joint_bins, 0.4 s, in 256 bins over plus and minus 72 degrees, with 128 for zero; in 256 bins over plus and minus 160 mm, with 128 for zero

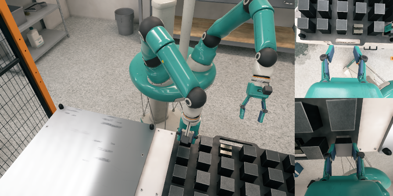R joints 6 28 96 -24 57 53, 501 -292 41, -1 0 -100, -71 -70 1, 45. L joints -25 37 91 -10 29 -16, 586 -55 122, 40 -40 -82, -71 -71 0, 57. Torso joints 531. Camera 856 -659 747, -63 34 -70, 48 88 -1

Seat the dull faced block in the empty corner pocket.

130 131 130 127 123 129 92 128 128 128 128 128 128 151 128
